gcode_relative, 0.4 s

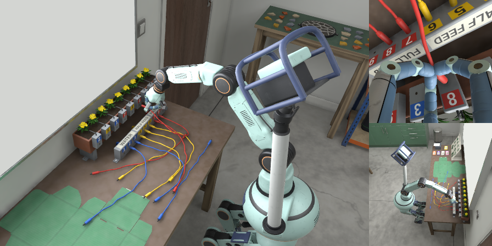R 643 -107 111, 34 1 -94, 80 52 30, 0, tips 0 -1 132, 8 8 132, -8 5 131. Base. Camera -55 1090 1228, 29 -70 -65, -89 -44 8

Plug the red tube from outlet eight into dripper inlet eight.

G91 G1 X7.4 Y-0.6 Z-1.9 A0.1 B-0.2 C0.0 S28.7
